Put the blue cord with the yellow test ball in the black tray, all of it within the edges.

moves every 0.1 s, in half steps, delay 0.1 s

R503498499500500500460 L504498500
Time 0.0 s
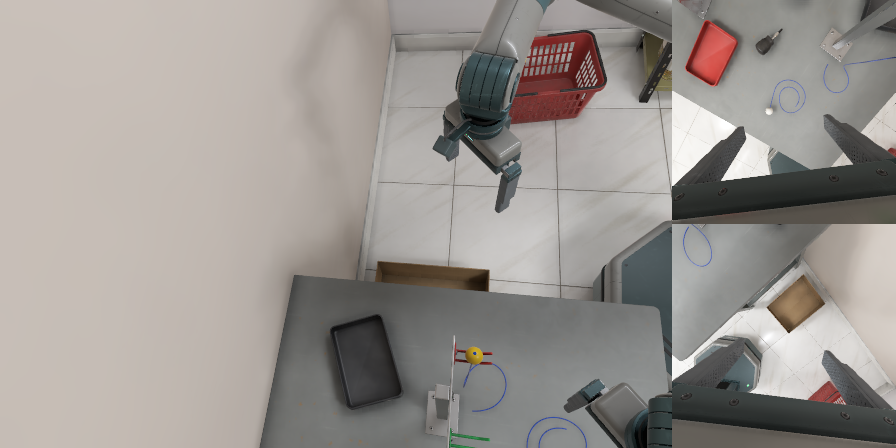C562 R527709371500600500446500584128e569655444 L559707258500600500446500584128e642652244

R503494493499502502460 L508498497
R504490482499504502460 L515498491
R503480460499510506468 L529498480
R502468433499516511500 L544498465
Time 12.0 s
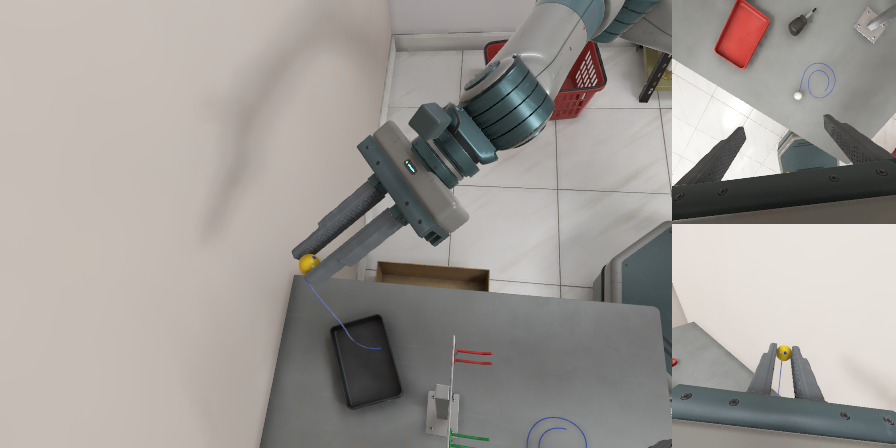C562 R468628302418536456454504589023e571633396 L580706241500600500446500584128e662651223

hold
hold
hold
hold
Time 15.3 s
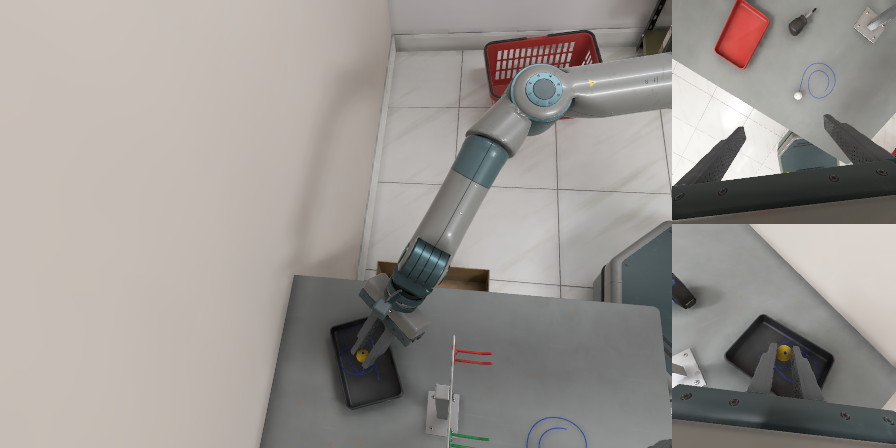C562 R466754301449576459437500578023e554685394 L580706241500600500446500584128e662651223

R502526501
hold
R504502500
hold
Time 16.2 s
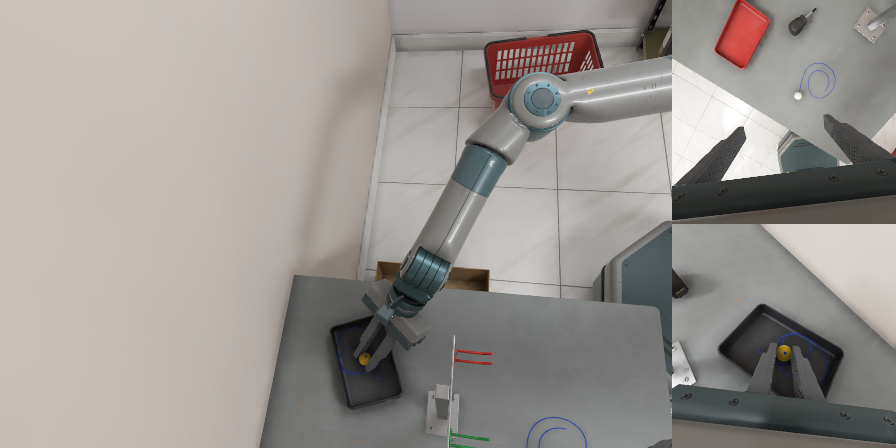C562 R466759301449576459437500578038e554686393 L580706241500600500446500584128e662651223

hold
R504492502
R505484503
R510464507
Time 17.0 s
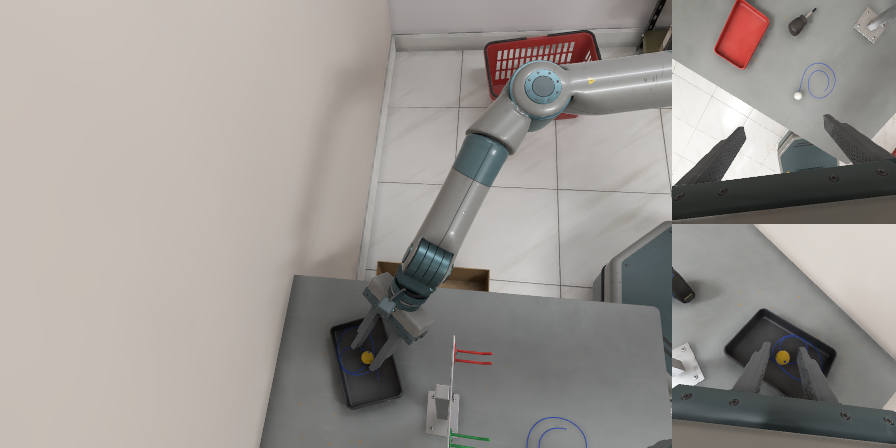C562 R469750303449575459437500578044e554678399 L580706241500600500446500584128e662651223

R548400535
R541418530
R531440523
R519462515
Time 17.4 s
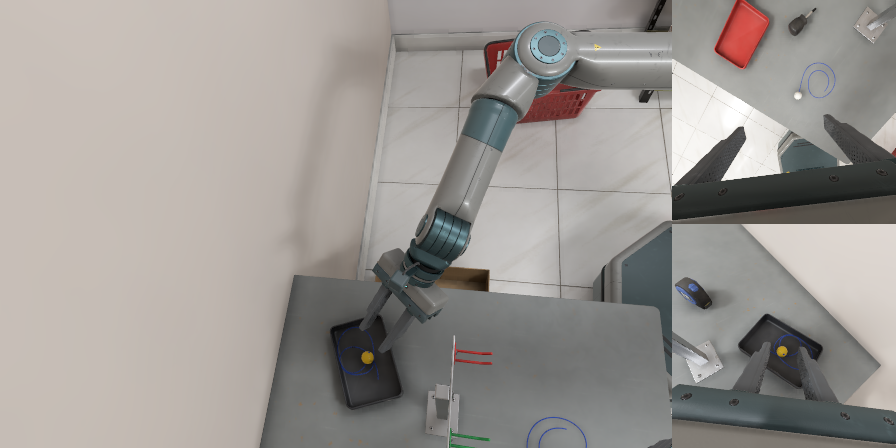C562 R476735309449575459437500578044e556670408 L580706241500600500446500584128e662651223

R512480508
hold
hold
hold
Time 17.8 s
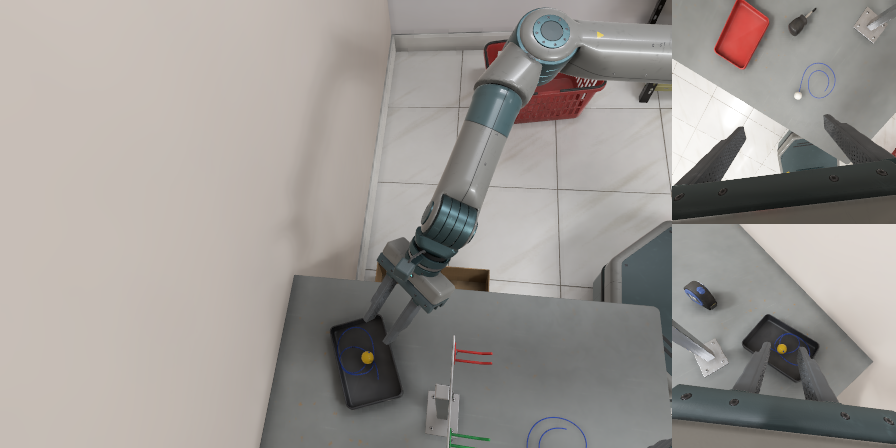C562 R477731310449576459437500578044e556669410 L580706241500600500446500584128e662651223

hold
hold
hold
hold
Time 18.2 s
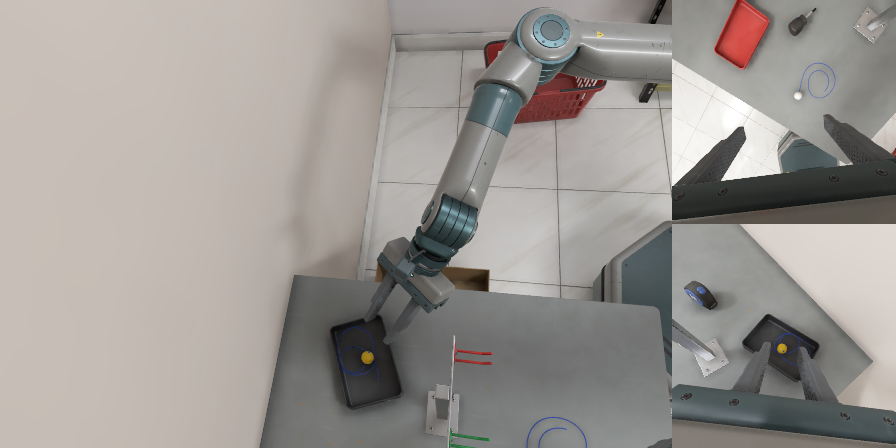C562 R477731310449576459437500578044e556669410 L580706241500600500446500584128e662651223

hold
hold
hold
hold
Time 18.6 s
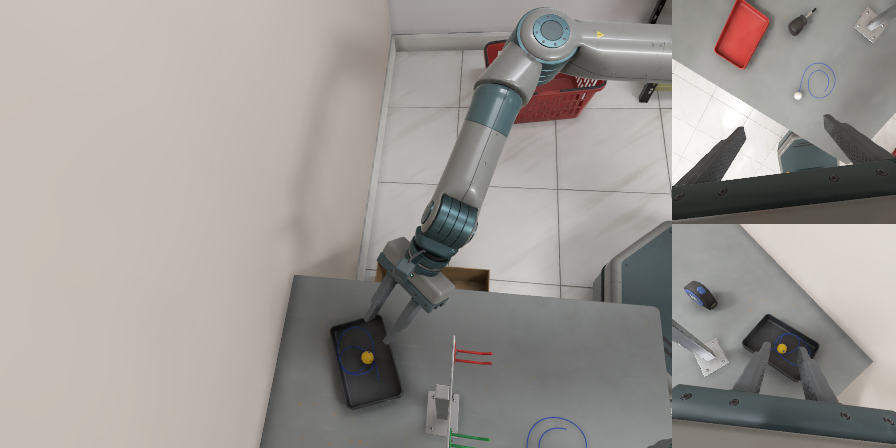C562 R477731310449576459437500578044e556669410 L580706241500600500446500584128e662651223

done
